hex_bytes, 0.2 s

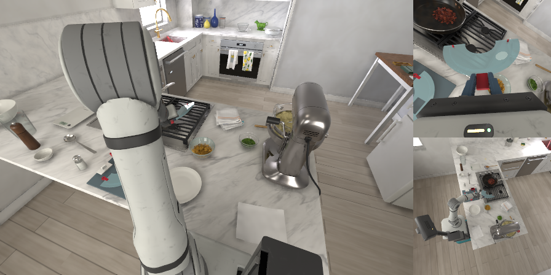R -166 479 652, 9 72 69, 93 -31 21, 27. Base. Head -70 42. Camera 731, 0 67 74, 100 0 0

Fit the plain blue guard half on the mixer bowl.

83D92B8466B87A095CFFF800800800800800
